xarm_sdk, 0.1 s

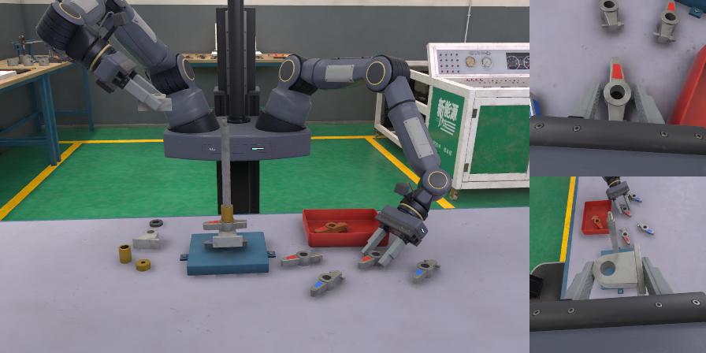R 586 -166 375, -2 77 -64, 100 3 0, 60. L 614 312 17, 35 -68 -64, -89 -45 0, 46. Base. Camera 1557 -2 548, -94 6 -33, 6 100 0
right.set_servo_cartesian([585.5, -166.3, 374.9, -179.7, -50.0, 91.3])
right.set_gripper_position(467)
left.set_servo_cartesian([613.7, 312.4, 16.8, -179.9, -50.0, -63.1])
left.set_gripper_position(352)
base.move(0.0, 0.0, 0.0)

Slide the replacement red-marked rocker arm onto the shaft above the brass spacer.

right.set_servo_cartesian([585.7, -166.4, 375.2, -179.7, -50.0, 91.3])
right.set_gripper_position(391)
left.set_servo_cartesian([613.6, 312.9, 16.9, -179.8, -50.0, -63.1])
left.set_gripper_position(98)
